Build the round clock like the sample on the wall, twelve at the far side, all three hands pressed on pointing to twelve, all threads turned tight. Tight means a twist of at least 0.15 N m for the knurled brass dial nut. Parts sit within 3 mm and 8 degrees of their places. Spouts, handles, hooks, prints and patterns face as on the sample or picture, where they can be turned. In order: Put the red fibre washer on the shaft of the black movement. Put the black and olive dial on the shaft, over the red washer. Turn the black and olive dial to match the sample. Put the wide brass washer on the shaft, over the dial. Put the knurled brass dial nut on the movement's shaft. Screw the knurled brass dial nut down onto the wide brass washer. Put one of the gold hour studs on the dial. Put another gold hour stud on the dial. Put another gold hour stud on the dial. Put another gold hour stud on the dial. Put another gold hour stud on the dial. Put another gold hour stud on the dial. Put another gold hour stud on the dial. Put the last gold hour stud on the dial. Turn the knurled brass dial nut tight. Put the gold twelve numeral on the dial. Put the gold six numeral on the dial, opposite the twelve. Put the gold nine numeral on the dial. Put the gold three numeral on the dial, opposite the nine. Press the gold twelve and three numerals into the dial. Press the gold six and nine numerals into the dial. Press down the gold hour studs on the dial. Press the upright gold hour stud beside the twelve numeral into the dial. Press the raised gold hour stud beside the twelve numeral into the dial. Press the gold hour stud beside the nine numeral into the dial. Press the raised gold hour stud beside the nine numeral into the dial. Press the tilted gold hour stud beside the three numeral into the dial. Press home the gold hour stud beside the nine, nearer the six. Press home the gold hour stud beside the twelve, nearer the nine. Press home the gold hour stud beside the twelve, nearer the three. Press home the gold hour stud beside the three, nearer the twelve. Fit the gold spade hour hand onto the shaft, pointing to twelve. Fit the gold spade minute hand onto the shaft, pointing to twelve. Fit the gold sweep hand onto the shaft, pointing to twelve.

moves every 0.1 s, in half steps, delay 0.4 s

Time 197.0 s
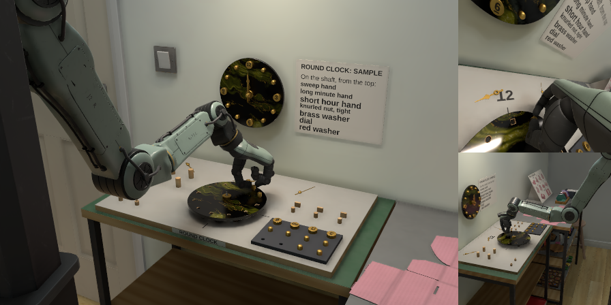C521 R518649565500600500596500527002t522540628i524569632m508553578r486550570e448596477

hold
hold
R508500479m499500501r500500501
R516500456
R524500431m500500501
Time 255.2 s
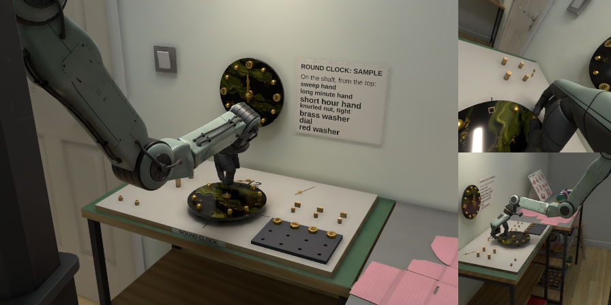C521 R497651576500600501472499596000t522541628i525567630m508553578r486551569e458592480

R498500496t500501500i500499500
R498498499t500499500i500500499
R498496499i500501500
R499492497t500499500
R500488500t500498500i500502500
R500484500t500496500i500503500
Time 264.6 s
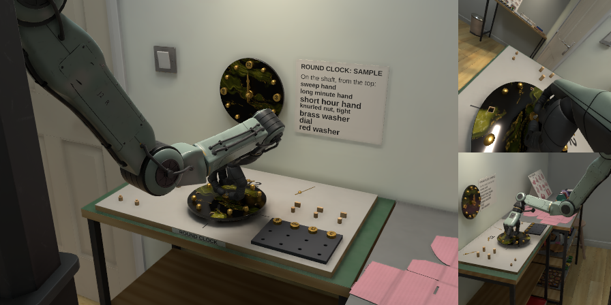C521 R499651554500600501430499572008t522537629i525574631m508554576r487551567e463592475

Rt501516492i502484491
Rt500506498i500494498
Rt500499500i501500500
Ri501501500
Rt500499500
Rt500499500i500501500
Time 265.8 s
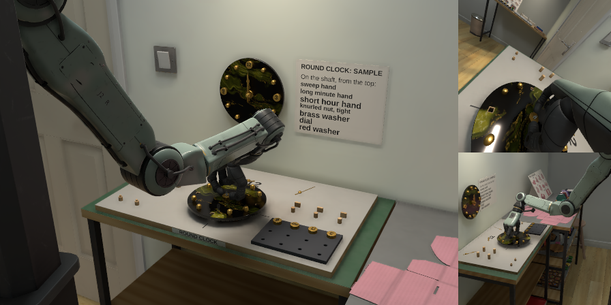C521 R499651554500600501430499572013t522533629i525577631m508554576r487551567e463592475

R501490503498502499500m500500507r500499507
R503480502t501501500m500499506r500499506
R507472504r500499505
R519478511m500499502
R532488521501500503500
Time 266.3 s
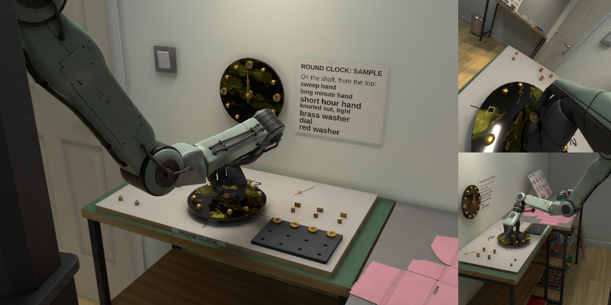C521 R499651554500600501431499572015t522533629i523579630m508554584r487549573e463592475

R540494526m500500501
R542498527502500501500
R540500526
R538500527502500501500
R539500528
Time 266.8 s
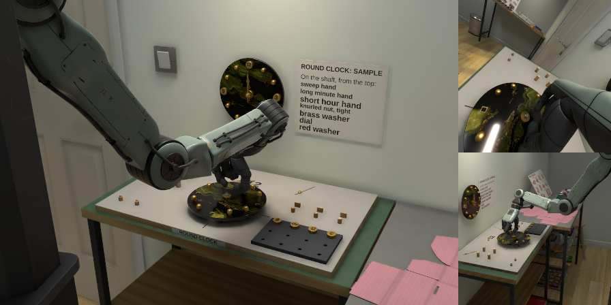C521 R504646558499600500431499572013t522533629i523579630m508552589r487548579e469587480

R539506525502500501500
R528518516
R514526508
R505524503
R502516501
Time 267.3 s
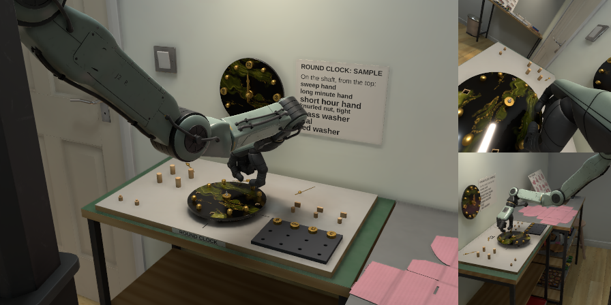C521 R515646565498600501431498572013t522534629i523579630m508552590r487548579e481575489

R502508497
R504502493
R505500491
R505500491
R504500493
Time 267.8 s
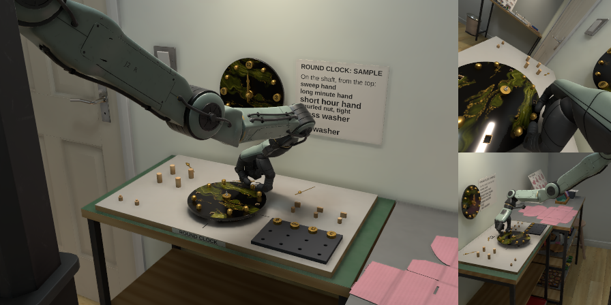C521 R518652567498600502431497572013t522534629i523579630m508553590r487548579e484570491

Ri500499500
R501500498
hold
hold
hold
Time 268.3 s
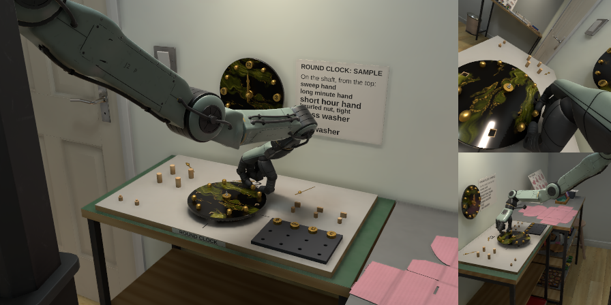C521 R519652565498600502431497572013t522534629i523580630m508553590r487548579e484571490

R498498503t500499500i499500500
R497496505
R497486505i500501500
R495476501
R482472494500496500500
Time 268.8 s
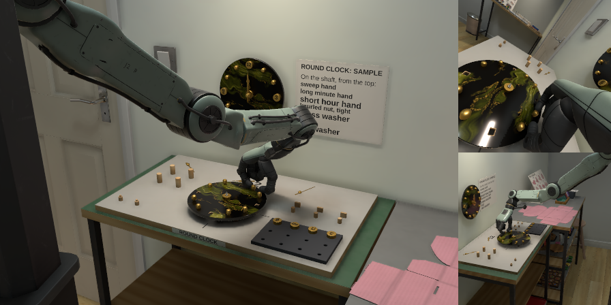C521 R519651565498600502431497572014t522533629i523579631m508553590r487548579e484571490

R468474484500494500500
R456484476498494499500
R450496471498492499500
R448502470498490499500
R450502471498490499500
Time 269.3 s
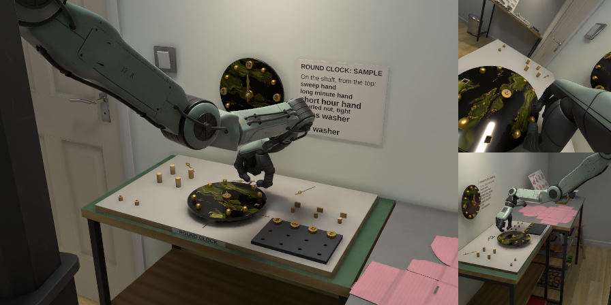C521 R516646564498600502429497571014t522533629i523580631m508553590r487548579e480577487

R455502474498492499500
R462502478497494501500
R474502485
R484502491499496502500
R493500496500498500500
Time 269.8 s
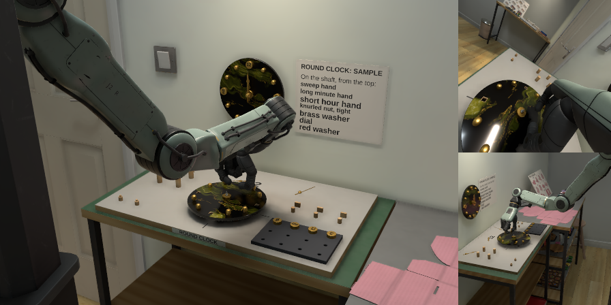C521 R502645556500600501424500565014t522533629i523580631m508553590r487548579e468588479

hold
hold
hold
R500506500
R500512500
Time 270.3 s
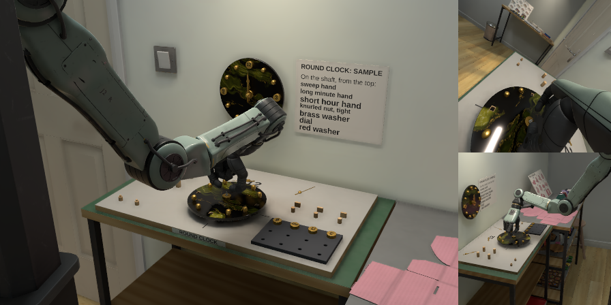C521 R498645554500600500423500563014t522533629i523580631m508553590r487548579e465590477

R500516500
R500518500
R500518500
R500516500
R500512500
R500508500
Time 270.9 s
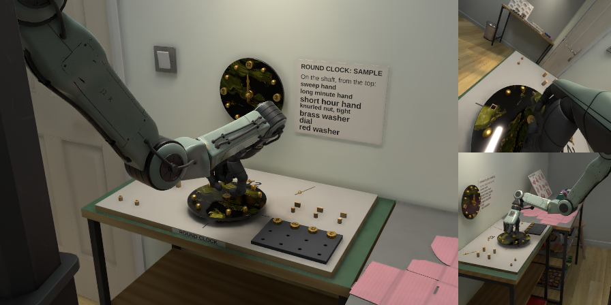C521 R498649554500600500423500563014t522533629i523580631m508553590r487548579e465590477

hold
hold
hold
Rt500503500i500496500
Rt500505500i501495500
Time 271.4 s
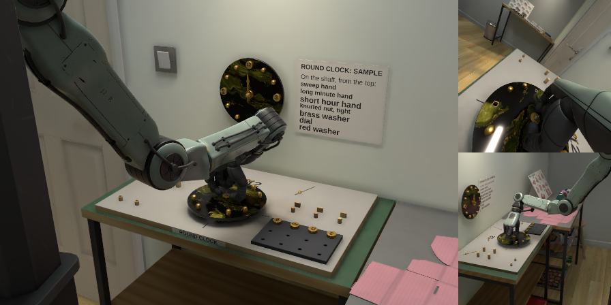C521 R498652554500600500423500563014t522533629i523580631m508553590r487548579e465590477

Ri501495500
Rt500498500i501495500
Ri500495500
Rt500502498i500497498m500500499
Rt501510496i502492495m500500497r500501497
Rt502516493i503487492m500500496r500500496
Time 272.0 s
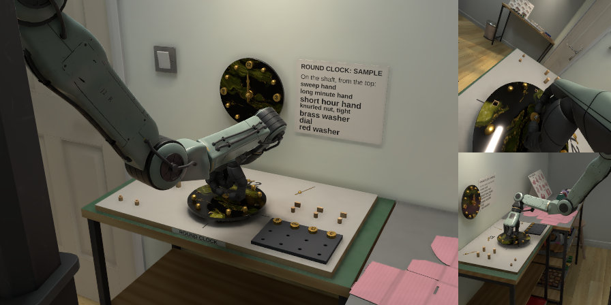C521 R498651554500600500423500563010t522534629i524574631m508553590r487548579e465590477

Rt502516494i503485492m500500496
Rt501517493i502483491m500500496r500500497
Rm500500496r500500497
Rm500500496r500500497
Rm500500496r500501497
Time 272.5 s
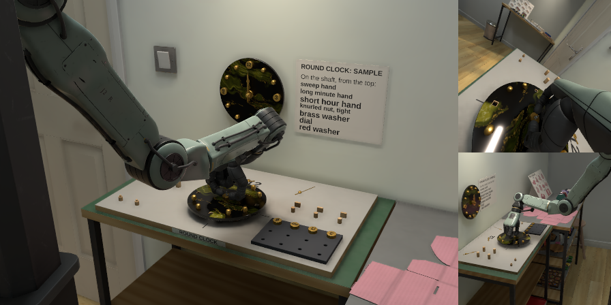C521 R498651554500600500423500563008t523536628i525574630m508553586r487548576e465590477

R500502500500506500500m500500496r500501497
R500502500500514500500
R500502500500530500500m500501497r500501497
R500502500500548500500
R501502498500558500500
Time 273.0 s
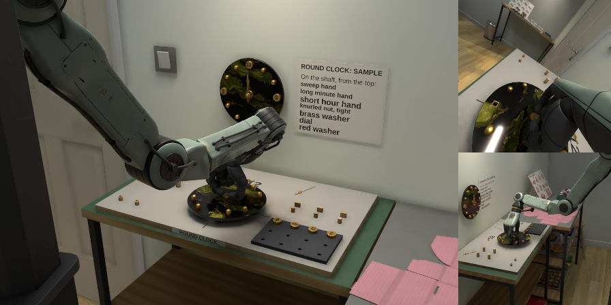C521 R498651554500600500424500565008t522536628i524573631m508553579r487549571e465591477

R501502498500560500500r500502499
R501502498500560500500
R501502498501560498500
R501502498501562498500
R500502500501562498500
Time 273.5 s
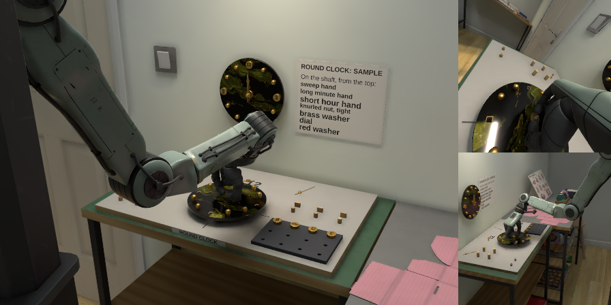C521 R499651554500600499457500591008t522536628i524574631m508554576r487551568e456597468

R500502500501560498500
R501502498500560500500
R501502498500560500500
R499502497501560498500
R498502499501560498500
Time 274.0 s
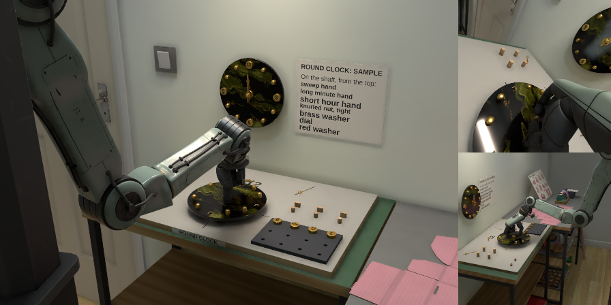C521 R499651553500600500513500599008t521536628i524574631m508554576r487552568e444603458

R500502500500558500500
R500502500500554500500
R500502500499546497500
R501500498499534497500
R501500498500518500500
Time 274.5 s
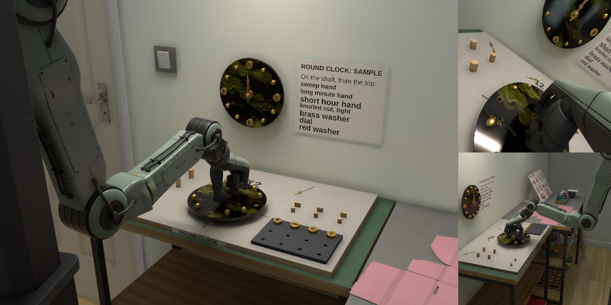C521 R499651553499600500568500574008t520537628i524574631m508554576r487552568e438604455

hold
Rt506517492
hold
R500502500500504500500
R500502500500510500500
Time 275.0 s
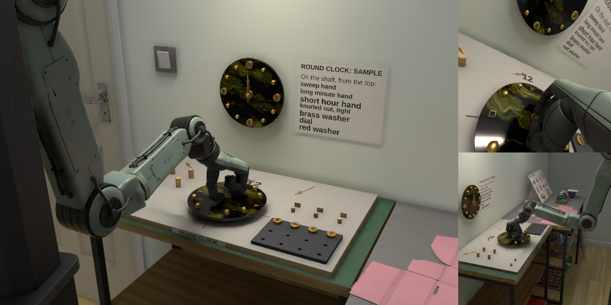C521 R499651553500600500581500559008t519537629i524574631m508554576r487552568e437604456

R500502500500520500500
R500502500500534500500
R498502499500544500500
R498502499497548501500
R498502499497544501500
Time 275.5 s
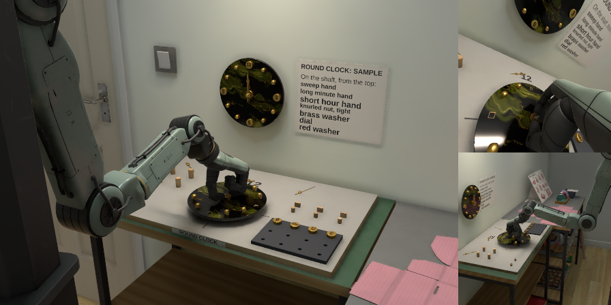C521 R499651553500600501585500552008t520537629i524574631m508554576r487552568e436604457

R499502502500536500500
R499502502500526500500
R499502502500514500500
hold
hold
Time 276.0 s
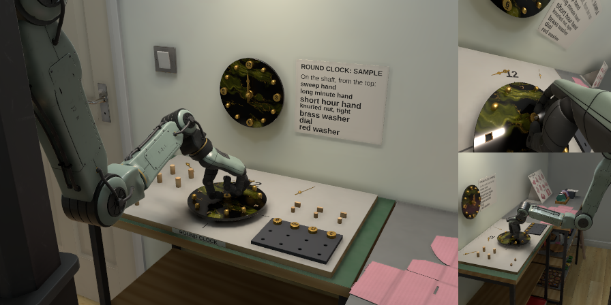C521 R499651553500600500599500516008t519537628i524573631m508554576r487552568e437602464

Rt505510496i502490495
Rt501502499i500498499
Rt500499500i500501500
hold
R500502500t500498500i500501500
Rt500498500i500501500
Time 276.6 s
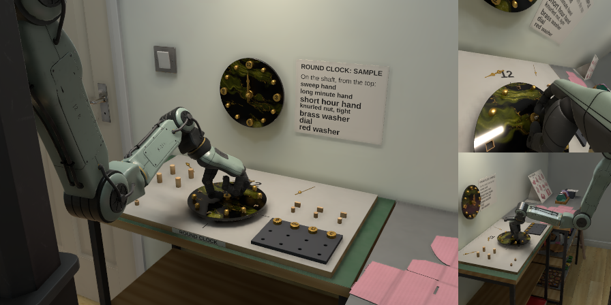C521 R499651553500600501599500511008t518537628i524574631m508554576r487552568e438602465

Rt500496501i499503500
Rt500496500i499504500
Rt500499500m500500501r500500501
Rt502501500m500499506r500498505
Rt503502500m500500507r500499506
Rt503501500m500500507r500499506
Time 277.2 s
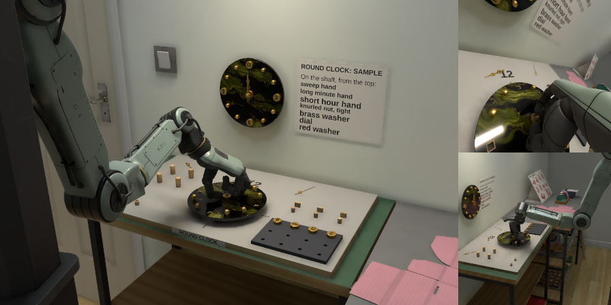C521 R499652553500600500599500510014t518532629i523578631m508554576r487552568e438602465

Rm500500507r500499506
Rt501500500m500499506r500498505
Rt501500500r500498504
R500492500t501499500i500501500
R500476500
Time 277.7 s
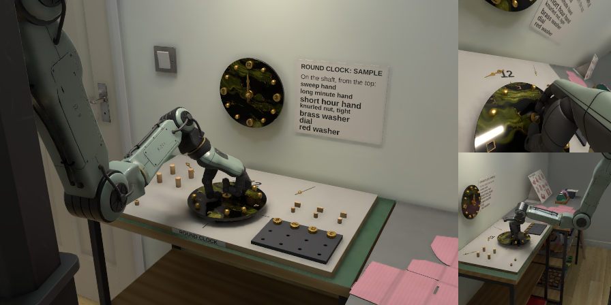C521 R499652553500600500599500510014t521533629i523579631m508553584r487551574e438602465

R509464493
R532466477
R554478460
R566490451
R571498446
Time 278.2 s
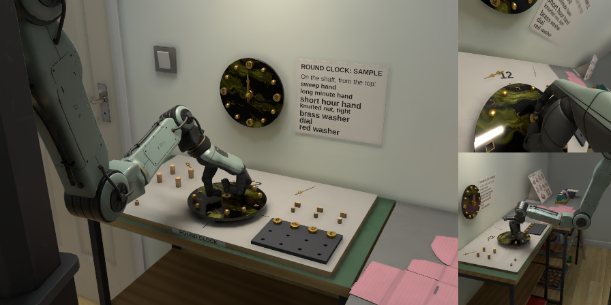C521 R499648553500600500599500510014t522533629i523580631m508552589r487548579e438602465

R574500446
R574498446
R573498447
R571500446
R574500446
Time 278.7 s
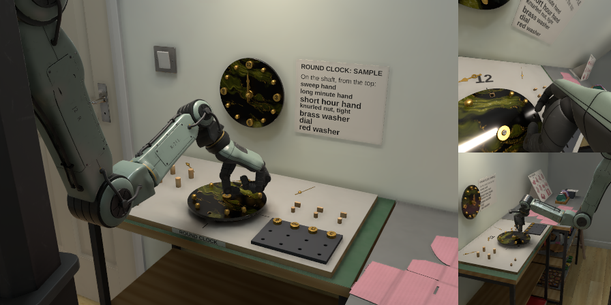C521 R515644541500600500599500510015t522533629i523580631m508552589r487548579e441603460

R574500446
R573500447
R569502450
R559504456
R544508465
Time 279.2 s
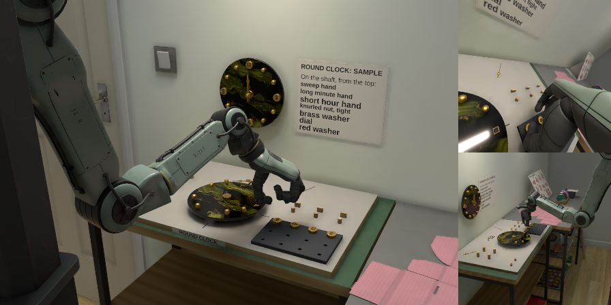C521 R535644526500600501599500510015t522533629i523580631m508552589r487548579e447602458

R523514481
R509516493
hold
hold
hold
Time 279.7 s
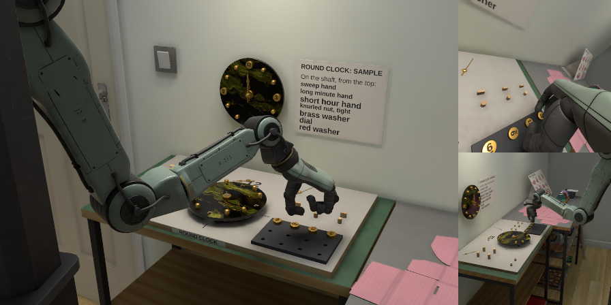C521 R551646514500600501599500510015t522533629i523580631m508552589r487548579e452601456

hold
R500510500
R499520502
R498524499
R500524500
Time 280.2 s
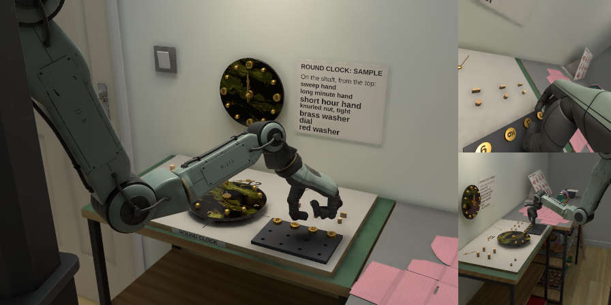C521 R551647514500600500599500510015t522533629i523580631m508552589r487548579e452601456

R500520500
R500516500
R500510500
R500506500
hold
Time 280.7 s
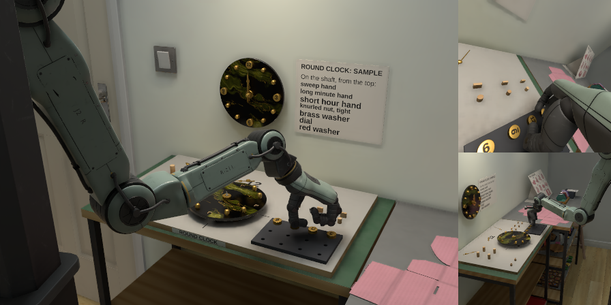C521 R551653514500600500599500510015t522533629i523580631m508552589r487548579e452601456

hold
R500500500
hold
Rt500502500i500498500
Rt500505500i501495500
Ri501495500
Ri501495500
Ri500495500
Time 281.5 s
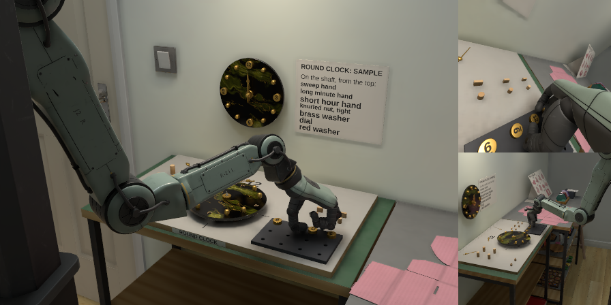C521 R551655514500600500599500510014t522533629i523580631m508552589r487548579e452601456

Rt500501500i500495500
Rt500499500i500499500
Rt500500499i500498498
Rt501503498i501497497m500500497r500500497
Ri501496498m500500496r500500496
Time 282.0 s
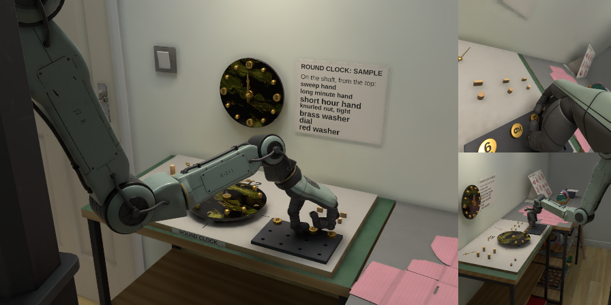C521 R551655514500600500599500510006t522537629i524572631m508552589r487548579e452601456

Rt500504499i501495499
Rt500502499i501496499m500500496r500500497
Ri500497499m500500496r500500497
R500494500r500501497
R500484500
R500466500r500501500
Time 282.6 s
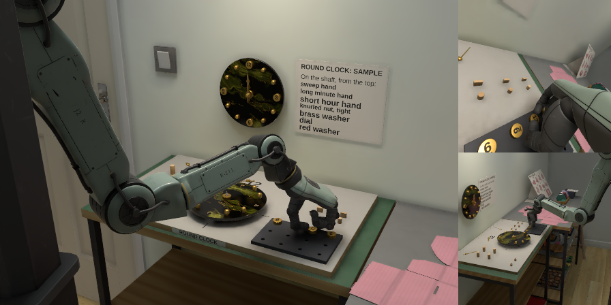C521 R551655514500600500599500510006t522537629i524572631m508552585r487548575e452601456

R496450502500498500500
R487450518500490500500
R478460533499480502500
R471478541499472502500
R468494546500466500500
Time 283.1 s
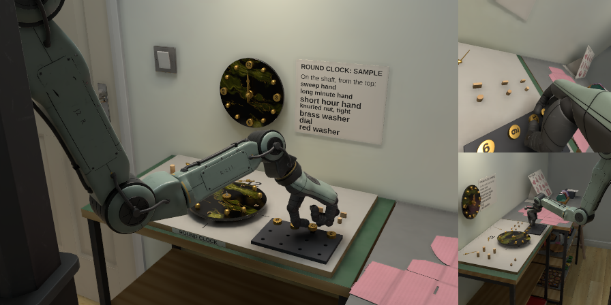C521 R551649514500600501599500510006t523537629i524572631m508552582r487549572e452601456

R465502547500464500500
R468500546500464500500
R468498546500466500500
R468500546502466501500r500500499
R468500546502464501500
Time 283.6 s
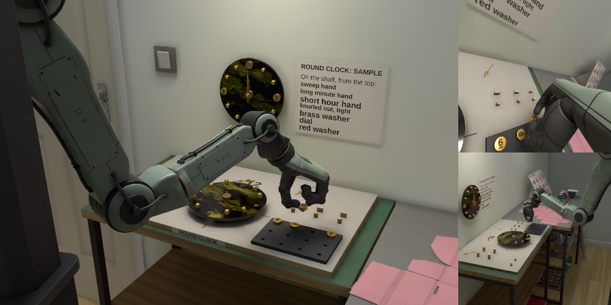C521 R543643525500600500593500537006t523537629i524572631m508552582r487550573e451601457

R468500546502464501500m500501499
R468500546502466501500t500503499i501496498m500501498r500501499
R468500546500466500500m500501497r500501498
R468500546500464500500t500504498i501495498m500500497r500501497
R468500546502464501500i501496498
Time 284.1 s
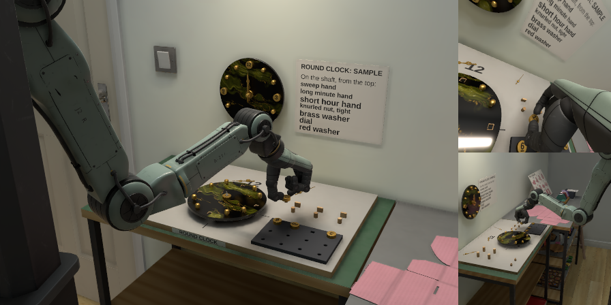C521 R535642538500600500575500566006t523537629i524572631m508553581r487550572e451601459

R466500545501466503500m500500498r500501498
R466500545501466503500
R468500546502466501500
R468500546500464500500m500501499r500500499
R468498546500464500500
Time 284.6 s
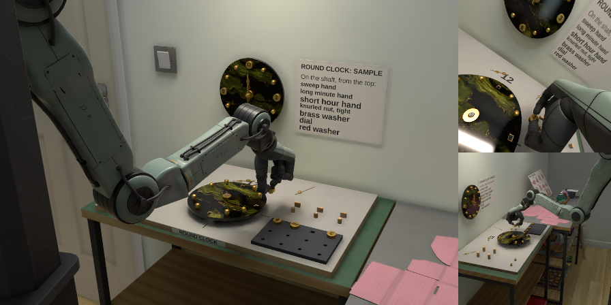C521 R527643550501600500552500585007t522537629i524572631m508553578r487551569e453599464

R468498546502466501500
R468500546502466501500
R469502545502466501500
R472506539502470501500
R477510531500476500500
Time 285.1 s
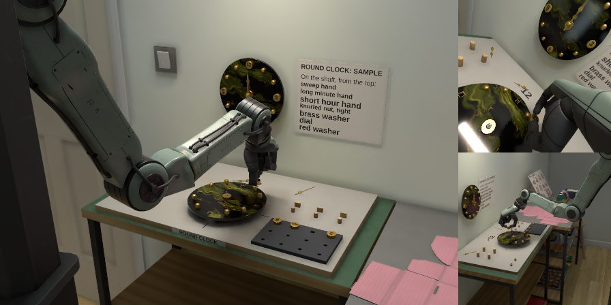C521 R517643562500600499521501598007t522537629i525572631m508554576r487551567e458596471

R488514516500482500500
R496514507502488501500
R498510499
hold
hold
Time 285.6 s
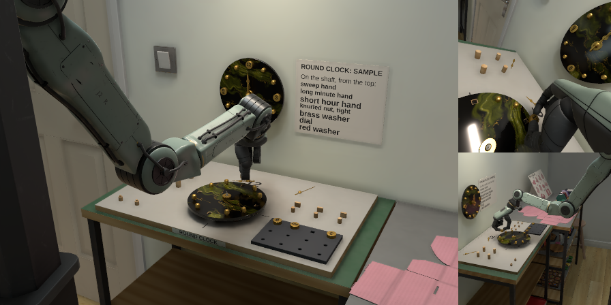C521 R510644573501600500493500600007t522537629i525572631m508554576r487551567e461591478

hold
R500506500
R499512502
R499514502
R499510502
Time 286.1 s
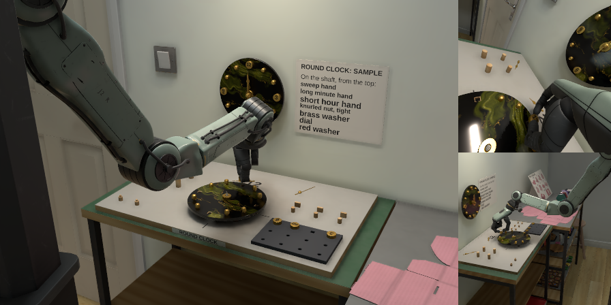C521 R510646573500600501490499599007t522537629i525572631m508554576r487551567e462591478

R500508500
R500506500
R500504500
R500504500
hold
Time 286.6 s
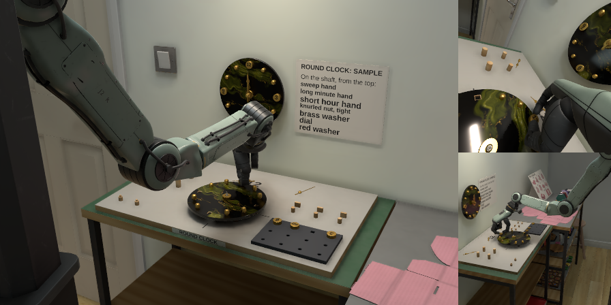C521 R510649573500600500490500600007t522537629i525572631m508554576r487551567e462591478

R500506500
hold
hold
Rt500502499i500497499r500500501
Rt500503499m500499501
